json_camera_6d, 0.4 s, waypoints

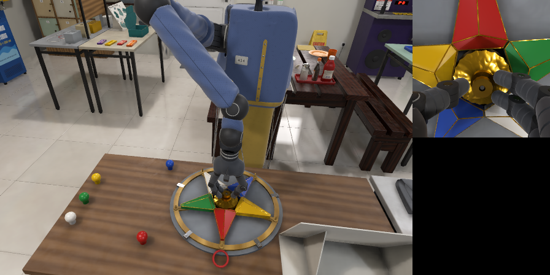R 80 211 1027, -1 82 57, -97 -15 20, 31, tips 0 -28 176, 15 26 178, -15 26 178. Base. Camera 830, 1 -82 -57
{"arm": {"position": [0.080, 0.211, 1.027], "rotation": [-0.249, 0.546, -0.800, -0.968, -0.147, 0.201], "gripper": 0.031, "thumb": [0.000, -0.028, 0.176], "index": [0.015, 0.026, 0.178], "middle": [-0.015, 0.026, 0.178]}, "base": [0.000, 0.000, 0.000]}

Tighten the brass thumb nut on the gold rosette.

{"arm": {"position": [0.081, 0.211, 1.027], "rotation": [0.521, 0.484, -0.703, -0.853, 0.288, -0.434], "gripper": 0.031, "thumb": [0.000, -0.027, 0.176], "index": [0.015, 0.026, 0.178], "middle": [-0.015, 0.025, 0.178]}, "base": [0.000, 0.000, 0.000]}
